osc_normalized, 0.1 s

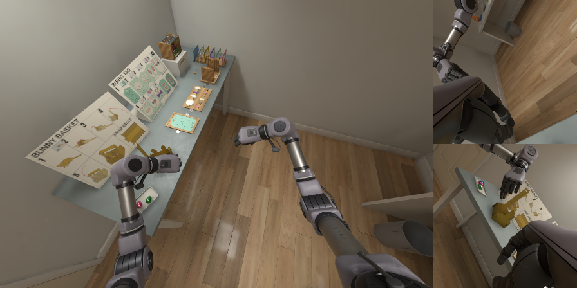R 534 -231 152, 28 12 -95, 17 97 17, 8, tips 15 30 124, 22 62 126, 5 44 74, -11 40 66, -27 38 60. L 519 101 139, 49 -10 -86, 31 95 7, 0, tips 13 -41 124, 21 -51 125, 5 -44 68, -12 -41 60, -27 -39 55. Base. Camera 223 -18 785, 47 -13 -87, -27 -96 0

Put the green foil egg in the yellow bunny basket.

[0.000, 0.000, 0.000, 0.000, 0.000, 0.000, 0.83, 0.000, 0.000, 0.000, 0.000, 0.000, 0.000, 0.000, 0.000, 0.000, 0.000, 0.000, 0.000, 0.000, 0.000, 0.000, -0.042, 0.063, -0.013, -0.006, 0.030, 0.000, 1.00, 0.000, 0.056, 0.013, 0.006, -0.062, 0.013, 0.000, 0.007, 0.024, 0.000, 0.006, 0.018, 0.000, 0.006, 0.012, 0.000, 0.000, 0.000]
